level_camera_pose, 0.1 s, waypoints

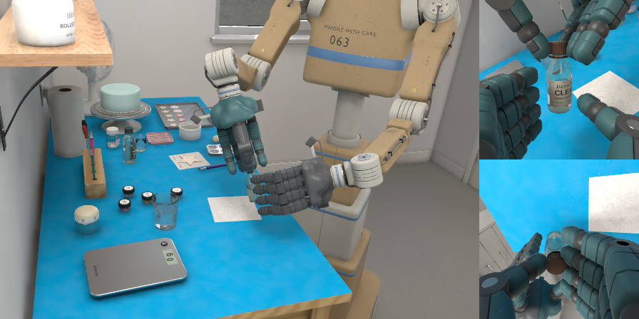R 57 533 1125, 31 91 -27, -6 31 95, 17, tips 0 -29 179, 43 13 184, 14 13 184, -14 13 184, -43 13 184. L 113 598 1090, -93 35 12, 21 26 94, 53, tips 0 40 180, 43 -39 183, 14 -39 183, -14 -39 183, -43 -39 183. Camera 730, 3 42 91, 100 -7 0
R514633531531591473494531595017t500500500i500500500m500500500r500500500l500500500 L528650523407535512521526594053t500500500i500500500m500500500r500500500l500500500

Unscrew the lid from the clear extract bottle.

R514633531531591473495530595002t500523492i500489495m500488495r500488496l500489495 L525651523407536511521526594048t500497500i500504500m500504500r500504500l500504500
